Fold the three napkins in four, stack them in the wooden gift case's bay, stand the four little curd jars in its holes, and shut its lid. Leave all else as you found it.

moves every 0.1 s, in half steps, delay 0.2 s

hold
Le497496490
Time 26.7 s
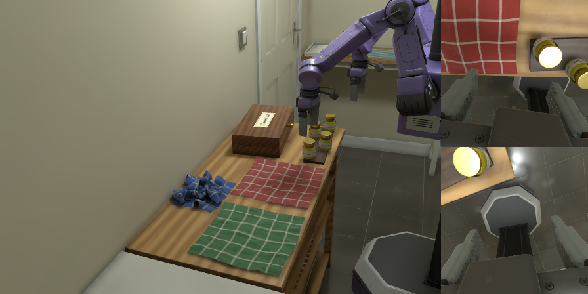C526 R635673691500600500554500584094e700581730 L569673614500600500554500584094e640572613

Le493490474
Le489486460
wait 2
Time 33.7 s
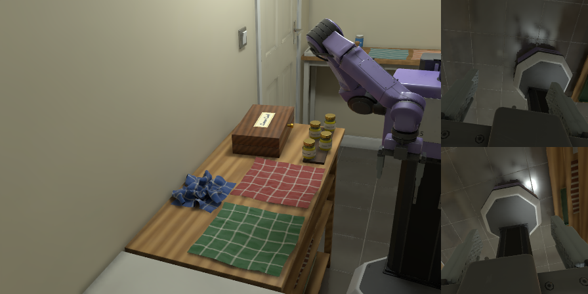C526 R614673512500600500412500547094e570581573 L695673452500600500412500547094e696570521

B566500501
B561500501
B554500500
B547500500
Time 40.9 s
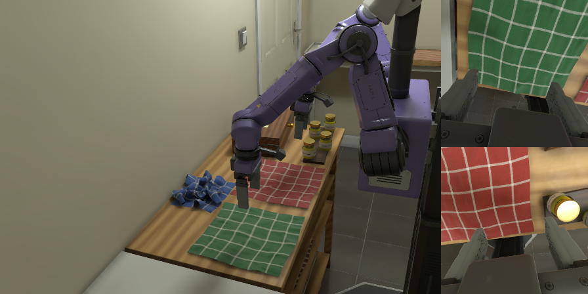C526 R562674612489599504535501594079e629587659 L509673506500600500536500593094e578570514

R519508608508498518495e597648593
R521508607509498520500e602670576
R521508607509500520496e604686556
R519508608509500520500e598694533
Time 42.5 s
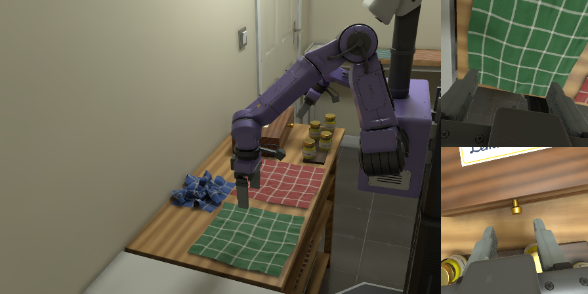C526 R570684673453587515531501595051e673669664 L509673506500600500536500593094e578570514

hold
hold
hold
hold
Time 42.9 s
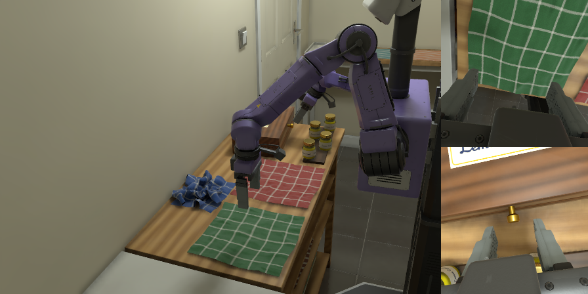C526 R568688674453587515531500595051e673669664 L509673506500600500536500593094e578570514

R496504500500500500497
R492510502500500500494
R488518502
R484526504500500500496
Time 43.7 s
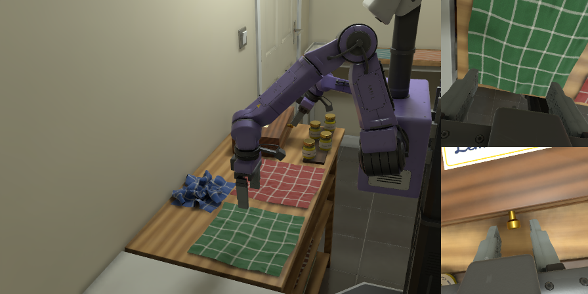C526 R565693675453587516531500595038e672668665 L509673506500600500536500593094e578570514

R484528504
R488522502
R492514502
R496508500501500502497
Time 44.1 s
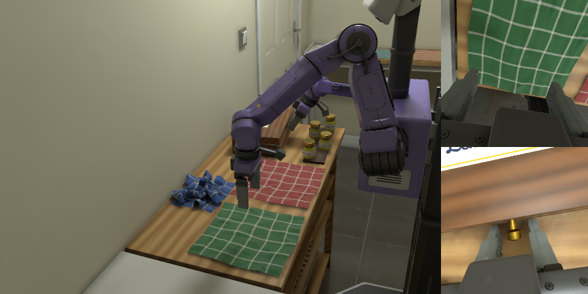C526 R562698676453587515531500595038e670667667 L509673506500600500536500593094e578570514

R498502501501500502497
hold
hold
hold
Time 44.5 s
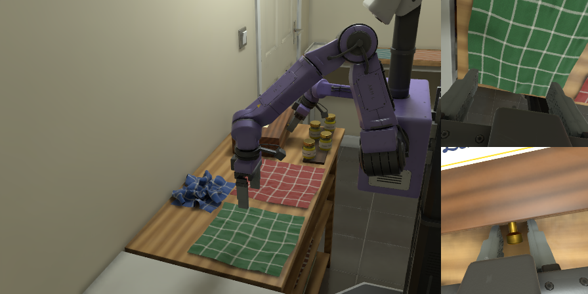C526 R561699676452586516531500595035e670667667 L509673506500600500536500593094e578570514

hold
R497500499500500500493
hold
R497500499500500500493
hold
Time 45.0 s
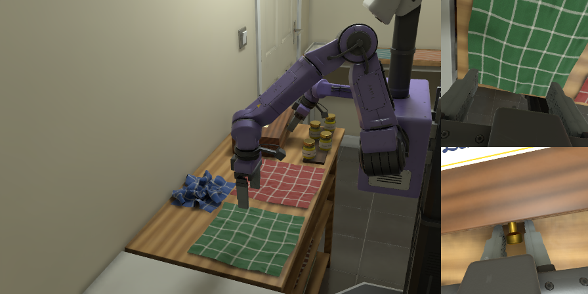C526 R561699676452587516531500595028e670667667 L509673506500600500536500593094e578570514

R498500501500500500493
hold
hold
hold
R498500501500500500493
R498500501500500500504
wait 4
R498498501
R497494502500498500500
R497488502
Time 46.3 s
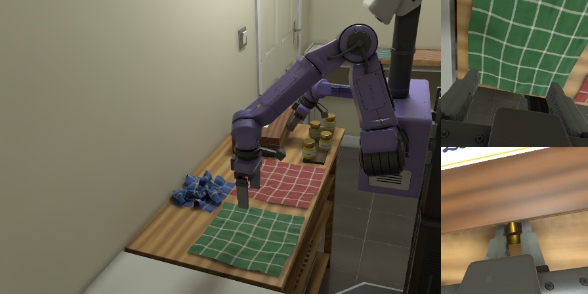C526 R561699676453587516531500595020e670666667 L509673506500600500536500593094e578570514

R497484502
R497482502
R497482502e499486507
R495482503e500480509
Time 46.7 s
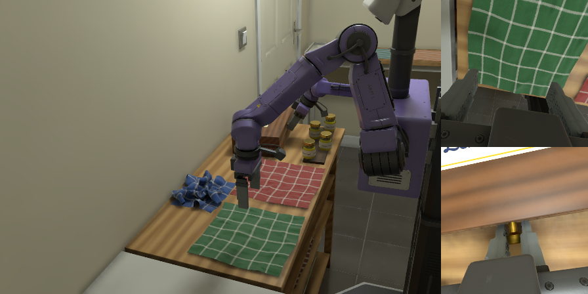C526 R561698676453587515531500595020e669665668 L509673506500600500536500593094e578570514

R495482503e499478510
R495482503e500480509
R494482501e500480509
R496486500
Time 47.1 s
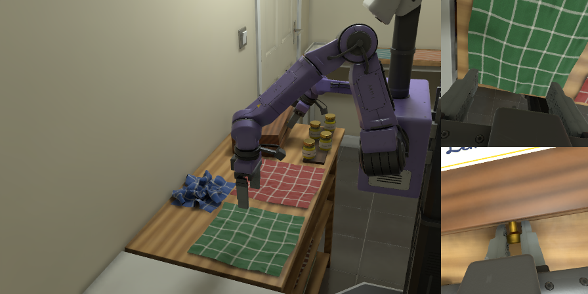C526 R561695676453587515531500595020e669662669 L509673506500600500536500593094e578570514

hold
hold
hold
hold
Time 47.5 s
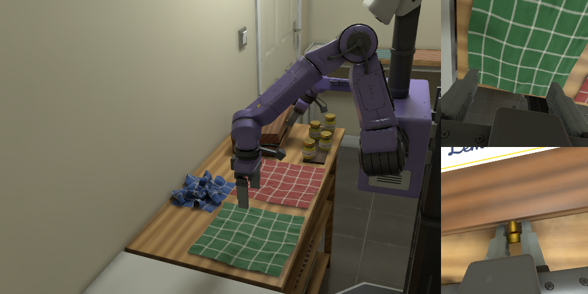C526 R560694676453587515531500595020e669660670 L509673506500600500536500593094e578570514

R496484500
R491472500502500503500
R488456502
R484446504
R480438504
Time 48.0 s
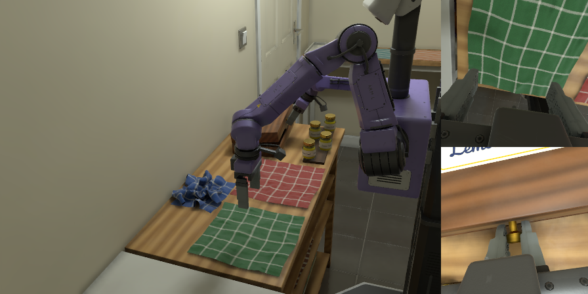C526 R560691677453587516531500595020e668658671 L509673506500600500536500593094e578570514

R476434506e479442523
R472432507
R468432509
R464432509
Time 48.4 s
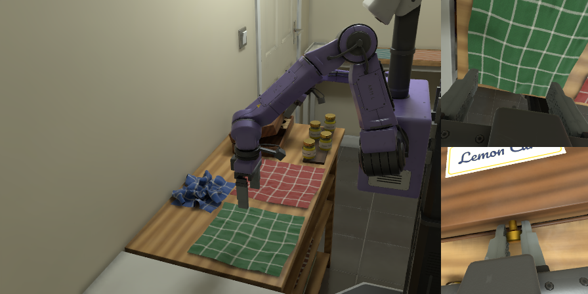C526 R557682678452586516531500595020e666653673 L509673506500600500536500593094e578570514

R462434510
R460436511
R457438510
R454440512
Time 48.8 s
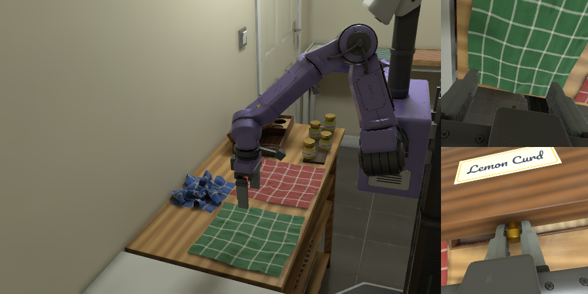C526 R551671680452586516531500595020e659639677 L509673507500600500536500593094e578570514

R452442513
R450444514e453436501
R449448515e453440498
R447450516
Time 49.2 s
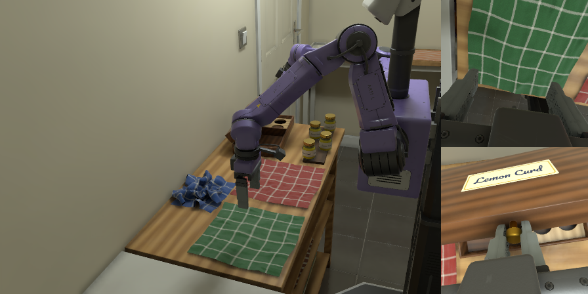C526 R543663682452586516531500595020e652627678 L509673507500600500536500593094e578570514

R444454515
R441456517
R439460518
R437462519
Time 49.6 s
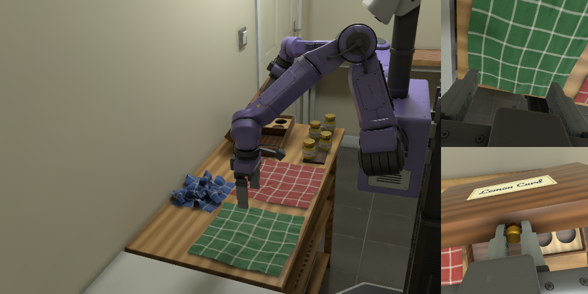C526 R534656685452587516531500595020e644617677 L509673507500600500536500593094e578570514

R437464519
R435466520
R435472520
R434476521
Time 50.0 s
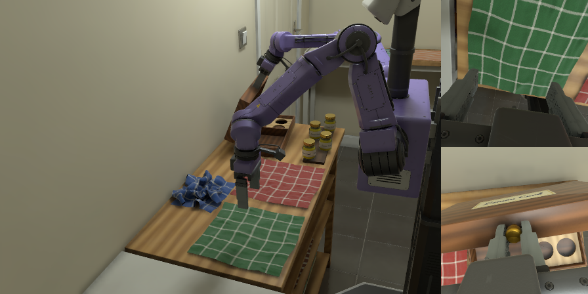C526 R524652688453587515531500595020e634610675 L509673507500600500536500593094e578570514

R434480521
R435484520
R439488518
R447490516
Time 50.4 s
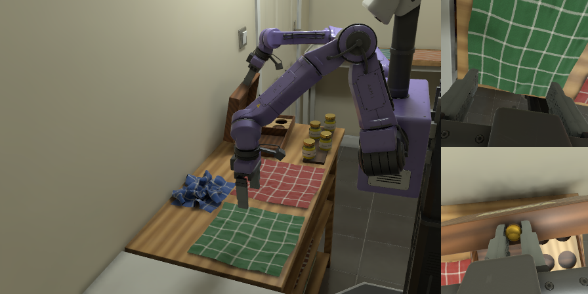C526 R514649691453587515531500595020e623607672 L509673507500600500536500593094e578570514

R457492513
R473492508
hold
hold
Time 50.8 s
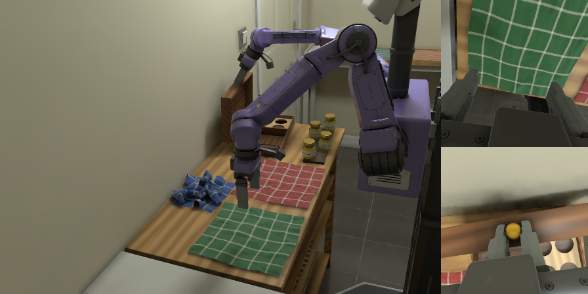C526 R507649693453587515531500595020e616606669 L509673507500600500536500593094e578570514

R500494500502500503500
hold
hold
hold
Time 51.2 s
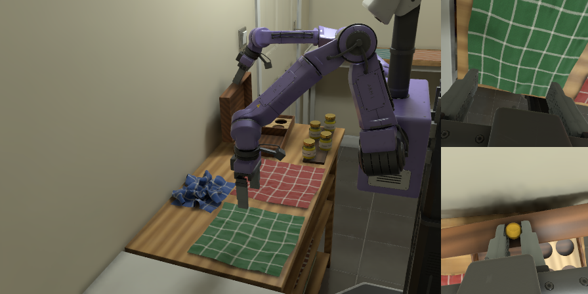C526 R505649694452586516531500595020e614606669 L509673507500600500536500593094e578570514

R502496499
hold
R500498500
R497500502500500500500
R495504503
R491504505499500498500
R490502503
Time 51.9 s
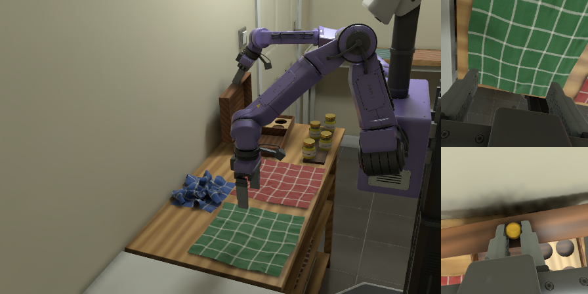C526 R505649694452586516531500595020e614607669 L509673507500600500536500593094e577570514

R489500504
R487500505
R502496499
R506496499
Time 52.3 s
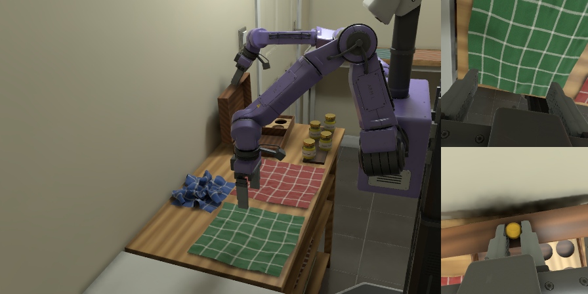C526 R503650695453587515531500595020e612607668 L509673506500600500536500593094e578570514

hold
hold
hold
hold
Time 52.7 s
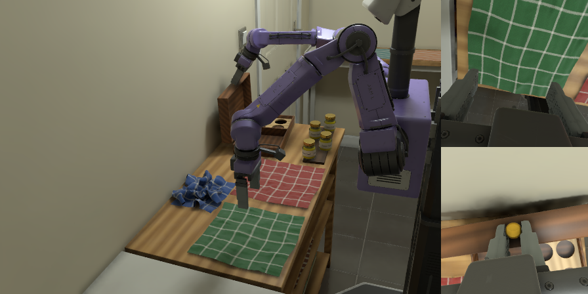C526 R504650695452587515531500595020e612607668 L509673506500600500536500593094e577570514

R500498500
R498500501
R495502503
R491504505
R489504504
R487504505
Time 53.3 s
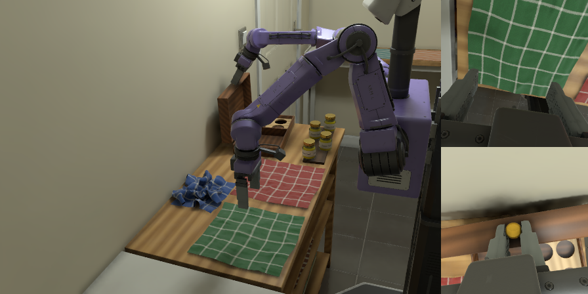C526 R503650695452587515531500595020e611607668 L509673506500600500536500593094e578570514

R504498500
hold
hold
hold
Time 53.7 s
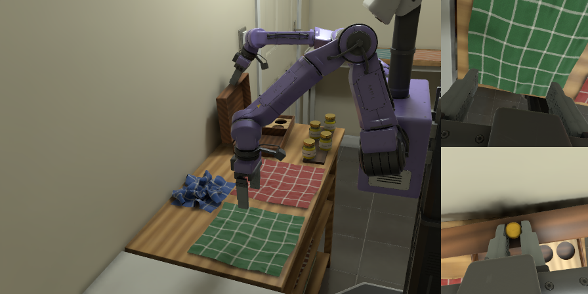C526 R502650695452587515531500595020e611607667 L509673506500600500536500593094e577570514

hold
hold
R497502502
R495502503
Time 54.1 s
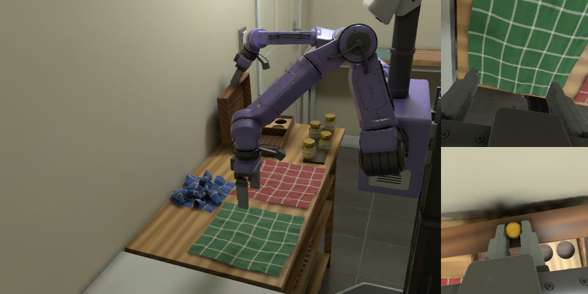C526 R503650695452587515531500595020e611607668 L509673506500600500536500593094e577570514

R491502505
R491502505
R493502504
hold
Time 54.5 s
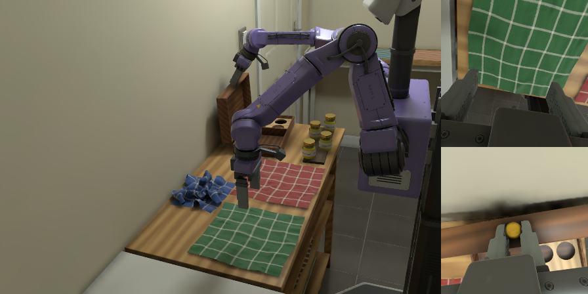C526 R502650695453587515531500595020e610607667 L509673506500600500536500593094e578570514

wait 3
R497502502
R493502504
R490502506
R487502505
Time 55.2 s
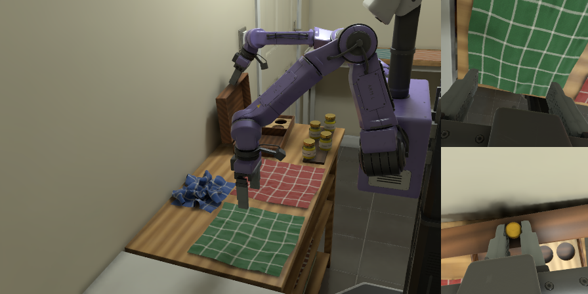C526 R502650695453587515531500595020e609607667 L509673506500600500536500593094e577570514

R485502506
R485502506
R485502506
R500498500
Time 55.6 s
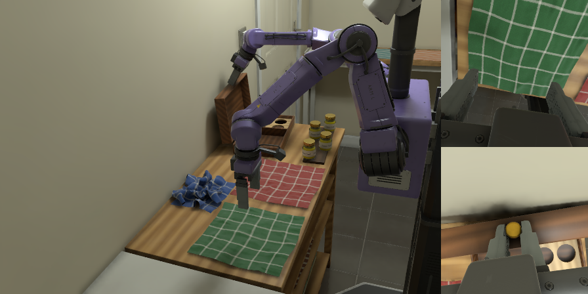C526 R500650696453587515531500595020e606608666 L509673506500600500536500593094e578570514

hold
hold
hold
hold
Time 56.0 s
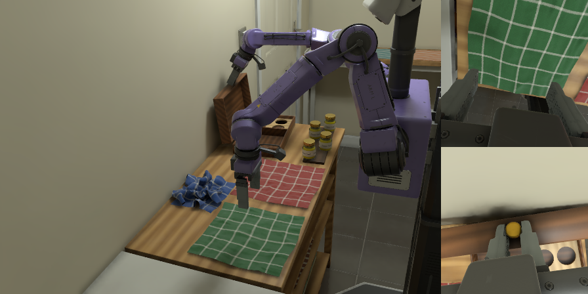C526 R499650696453587515531500595020e607608666 L509673507500600500536500593094e577570514

hold
R502496499
R502496499501500502500
hold
hold
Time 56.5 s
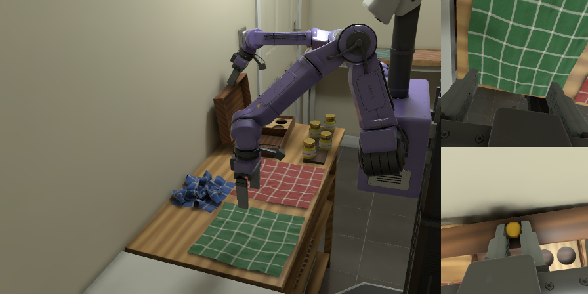C526 R500650696452587516531500595020e607608666 L509673507500600500536500593094e577570514

R502496499
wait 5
R502496499
hold
hold
R502498499500500500512
hold
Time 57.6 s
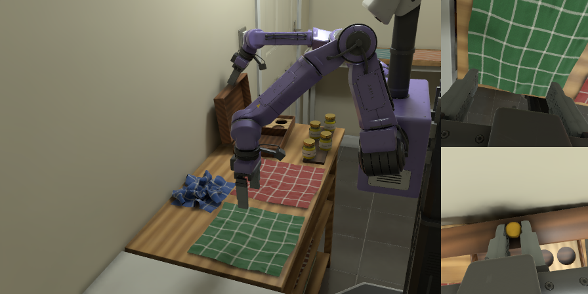C526 R500650696452586516531500595020e608607666 L509673506500600500536500593094e578570514

hold
hold
R500502500500500500513
hold
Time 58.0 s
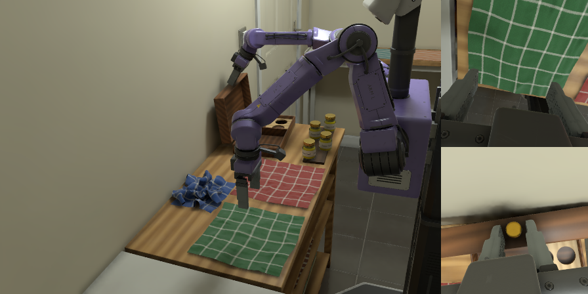C526 R500650696452586516531500595032e608607666 L509673506500600500536500593094e577570514

R502498499
R507488496499500498500
R515472494
R526452490
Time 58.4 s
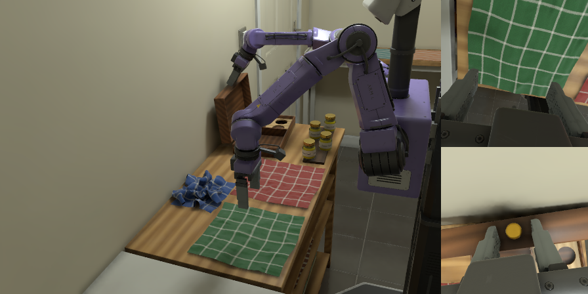C526 R500650696452586516531500595045e608607666 L509673506500600500536500593094e577570514

R531442490
R526452493
hold
R506490499
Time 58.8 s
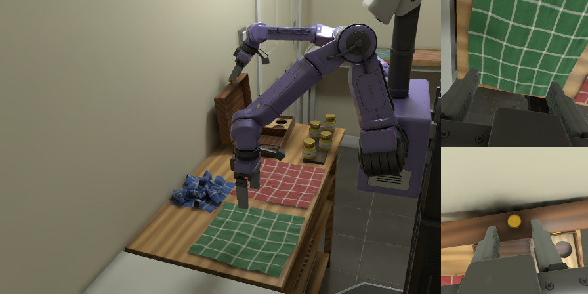C526 R504642695452586516531500595045e612604666 L509673506500600500536500593094e577570514

hold
hold
hold
hold
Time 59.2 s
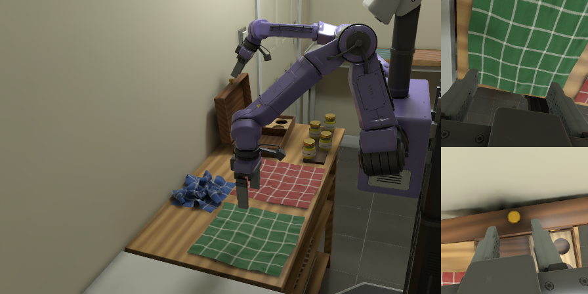C526 R505641695452587515531500595045e612603666 L509673506500600500536500593094e577570514

hold
hold
hold
R505506488501494497500 L502502508500506500500
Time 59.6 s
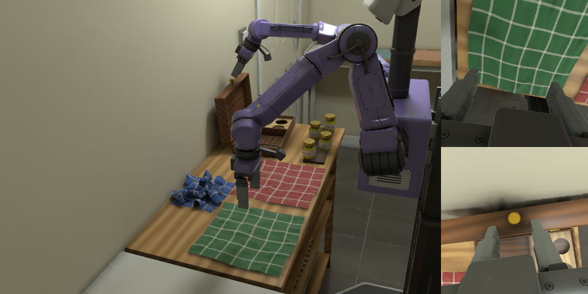C526 R505641695452587515531500595045e612603666 L509673506500600500536500593094e578570514

R513512474502488495500 L504504516500512500495
R524522457502480492500 L508506527500522500500
R534530442503472489500 L510508535500528500495
R541536429503466489500e538508520 L514508545500536500500
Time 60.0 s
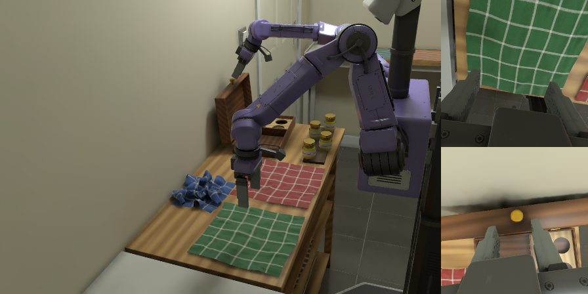C526 R507642692454588514526499596045e614603667 L509673508500600500541500591089e578570514

R547542419504460486500e538512520 L515510551500542500496
R550544413505458484500e536514519 L517512555500544500500
R551546410505456484500 L517512559500546500496
R553546409505456484500 L517512559500546500500
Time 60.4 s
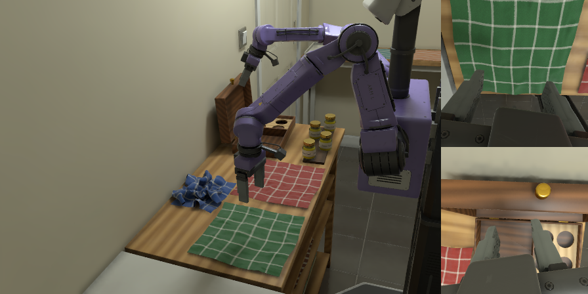C526 R512648682457590508510496599045e619604669 L511675515500600500557500582080e579570514

R553546409504456482500 L516512558500546500495
R554546411504456482500 L518512557502546499500
R554546411504456482500 L518512557502546499496e490498483
R554548411505458484500 L516512558502546499500e488498482
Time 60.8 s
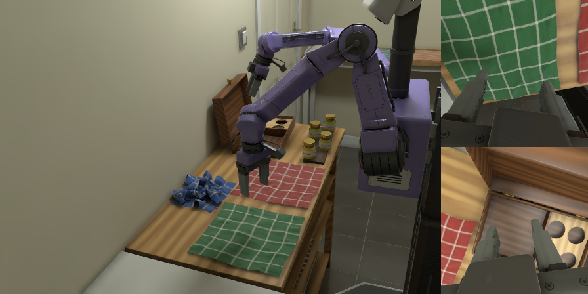C526 R521656666465594500483493598045e624606672 L514677525500600499577501563071e579570515

R554548411505458484500 L516512558500546500496
R554546411505456484500 L517512555500544500500
R554546411504456482500 L516512553500542500497
R553546414504458482500 L515514551502540499500
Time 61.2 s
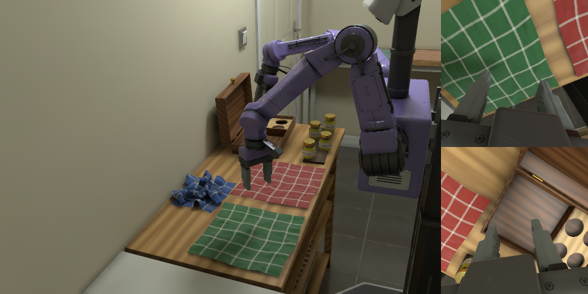C526 R529663652474596496460493591045e626607672 L517679534500600499591500542063e577570513

R550544417505460484500e488504500 L516516553503540501495
R549544423505462484500 L517518555503542501500
R544546427504462486500 L518522557500544500497
R544548430504462486500 L519526558500546500500e474510510
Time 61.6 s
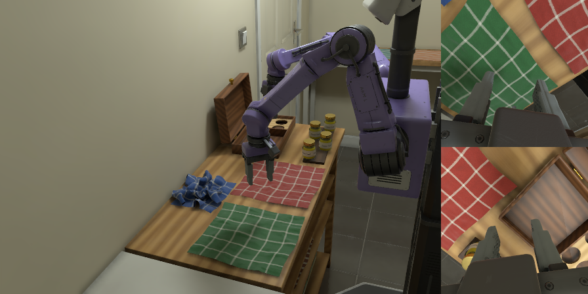C526 R537670638484599494440495580045e624607672 L519681542500600500598500521055e576571514

R540556432505462488500 L520530560500546500497e464512506
R538564433505462488500 L520538560500546500500
R536574437505464488500 L520544557500546500500
R533582443506464490500 L522552556502544499500
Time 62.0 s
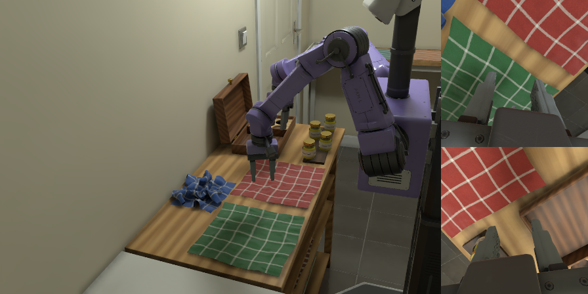C526 R543677629491599494426498567045e621607671 L522685550500600499600500499049e572572515

R527588451507468492500e449520490 L521558555502540499497
R522588458508470493500e449524490 L522564552502538499500
R517584465507474496500e450526489 L521562546501534502500
R514570472505478497500e457522489 L519554538501528502500e471532530
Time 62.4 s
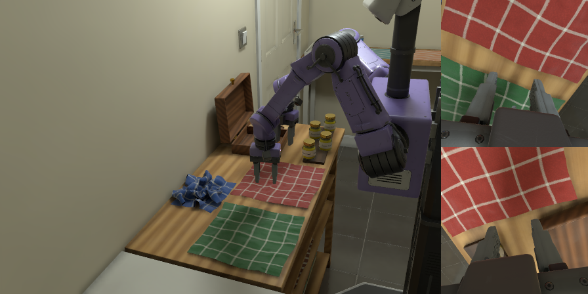C526 R548690620498600496415500552045e614608670 L525693559500600500597500476046e567575519

R511554478505484497500e467518491 L514542529501522502500e476526522
R507532487503490498500e478512494 L509526520e482518512
R503516494502494499500e489506497 L505514509e492510507
R501506497 Le497504504
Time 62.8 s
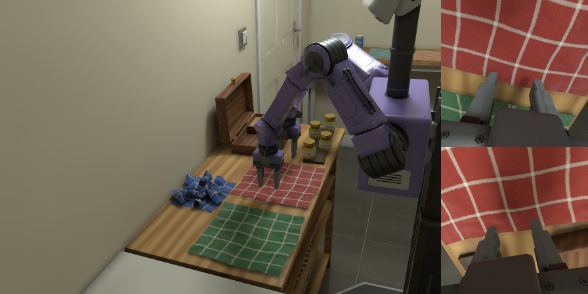C526 R550702615500600500409500541045e606612668 L528702565500600500592500460046e561581525

hold
hold
L500500500
hold
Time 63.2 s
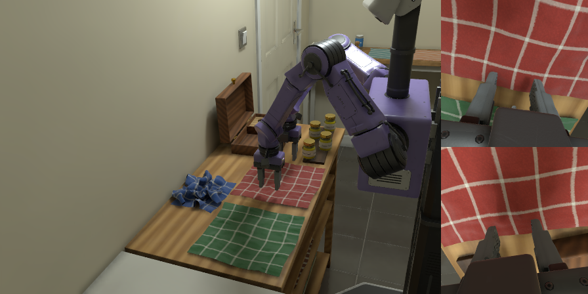C526 R550703615500600500408500540045e606612667 L528703566500600500591500459046e561581526

hold
hold
hold
hold
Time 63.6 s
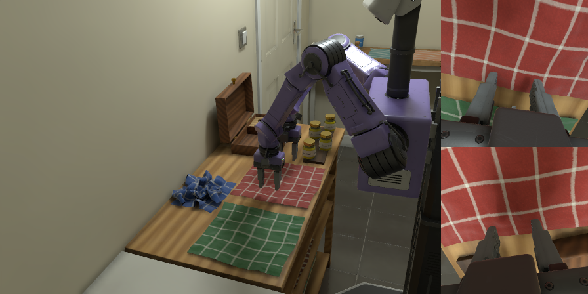C526 R550703615500600500408500540045e606612667 L528703566500600500591500460046e561581526

hold
hold
hold
hold
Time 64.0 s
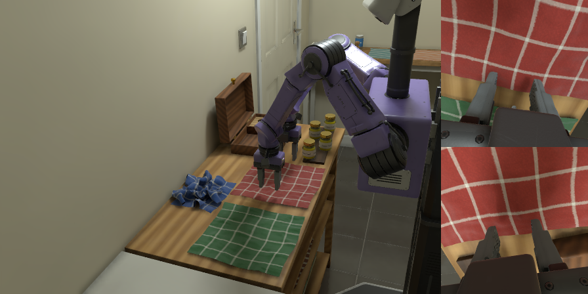C526 R550703615500600500408500540045e606612667 L528703566500600500591500460046e561581526

hold
hold
hold
hold
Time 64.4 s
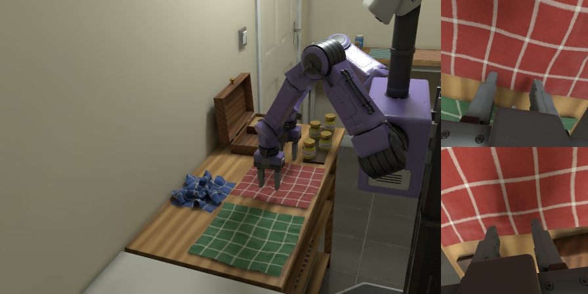C526 R550702615500600500409500540045e606612667 L528703566500600500591500460046e561581526

hold
R500510500 L500510500
R500520500 L502520499
R500534500 L502532499
